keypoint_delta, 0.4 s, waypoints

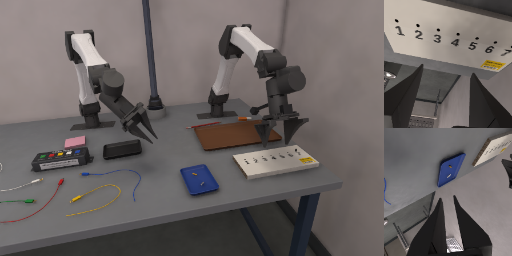R -139 356 668, 72 60 -35, 68 -48 56, 18. L 255 389 675, 9 89 -45, 98 1 22, 75. Camera 469, -2 44 90, 100 4 0

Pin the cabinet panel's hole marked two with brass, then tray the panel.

R577525467487512500478536519 L500500500
